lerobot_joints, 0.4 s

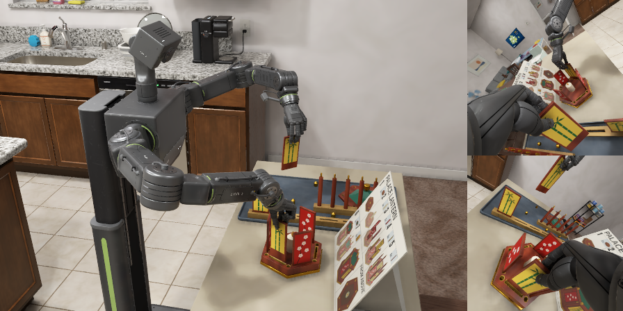R joints 102 56 -115 107 105 -39 -19, 502 -161 161, -1 0 -100, 47 88 -1, 2, tips 13 32 105, 18 46 106, 3 46 105, -8 34 56, -18 33 50. L joints 102 57 -88 110 105 -60 -8, 495 144 303, 2 -3 -100, -50 87 -3, 2, tips 13 -33 104, 19 -48 106, 3 -46 106, -8 -34 56, -18 -33 50. Torso joints 768. Base. Camera 676 -1397 979, -22 88 -43, 97 23 -2
{"right_j1.pos": 102.4, "right_j2.pos": 55.5, "right_j3.pos": -114.8, "right_j4.pos": 107.2, "right_j5.pos": 104.8, "right_j6.pos": -38.9, "right_j7.pos": -19.2, "right_grip.pos": 2, "right_thumb_x.pos": 12.6, "right_thumb_y.pos": 31.6, "right_thumb_z.pos": 105.0, "right_index_x.pos": 18.0, "right_index_y.pos": 46.2, "right_index_z.pos": 105.5, "right_middle_x.pos": 2.7, "right_middle_y.pos": 45.5, "right_middle_z.pos": 105.2, "right_ring_x.pos": -8.2, "right_ring_y.pos": 33.8, "right_ring_z.pos": 56.0, "right_little_x.pos": -18.0, "right_little_y.pos": 32.8, "right_little_z.pos": 49.7, "left_j1.pos": 101.9, "left_j2.pos": 57.3, "left_j3.pos": -88.4, "left_j4.pos": 109.7, "left_j5.pos": 104.9, "left_j6.pos": -59.9, "left_j7.pos": -7.7, "left_grip.pos": 2, "left_thumb_x.pos": 12.5, "left_thumb_y.pos": -32.7, "left_thumb_z.pos": 104.1, "left_index_x.pos": 18.7, "left_index_y.pos": -47.7, "left_index_z.pos": 105.7, "left_middle_x.pos": 3.0, "left_middle_y.pos": -46.2, "left_middle_z.pos": 106.3, "left_ring_x.pos": -8.3, "left_ring_y.pos": -33.7, "left_ring_z.pos": 55.8, "left_little_x.pos": -18.0, "left_little_y.pos": -32.9, "left_little_z.pos": 49.8, "t1.pos": 767.8, "forward.pos": 0.0, "left.pos": 0.0, "turn_left.pos": 0.0}

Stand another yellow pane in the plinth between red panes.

{"right_j1.pos": 101.4, "right_j2.pos": 55.8, "right_j3.pos": -114.7, "right_j4.pos": 106.9, "right_j5.pos": 105.0, "right_j6.pos": -38.5, "right_j7.pos": -20.7, "right_grip.pos": 0, "right_thumb_x.pos": 12.0, "right_thumb_y.pos": 42.7, "right_thumb_z.pos": 101.3, "right_index_x.pos": 17.6, "right_index_y.pos": 41.1, "right_index_z.pos": 103.7, "right_middle_x.pos": 3.3, "right_middle_y.pos": 40.4, "right_middle_z.pos": 102.7, "right_ring_x.pos": -8.2, "right_ring_y.pos": 33.8, "right_ring_z.pos": 56.1, "right_little_x.pos": -18.0, "right_little_y.pos": 32.9, "right_little_z.pos": 50.2, "left_j1.pos": 101.9, "left_j2.pos": 57.3, "left_j3.pos": -88.4, "left_j4.pos": 109.7, "left_j5.pos": 104.9, "left_j6.pos": -60.0, "left_j7.pos": -7.7, "left_grip.pos": 0, "left_thumb_x.pos": 13.9, "left_thumb_y.pos": -43.6, "left_thumb_z.pos": 100.3, "left_index_x.pos": 18.1, "left_index_y.pos": -43.0, "left_index_z.pos": 104.2, "left_middle_x.pos": 3.4, "left_middle_y.pos": -41.3, "left_middle_z.pos": 104.2, "left_ring_x.pos": -8.3, "left_ring_y.pos": -33.7, "left_ring_z.pos": 55.8, "left_little_x.pos": -17.8, "left_little_y.pos": -32.9, "left_little_z.pos": 49.7, "t1.pos": 767.8, "forward.pos": 0.0, "left.pos": -0.1, "turn_left.pos": 0.0}
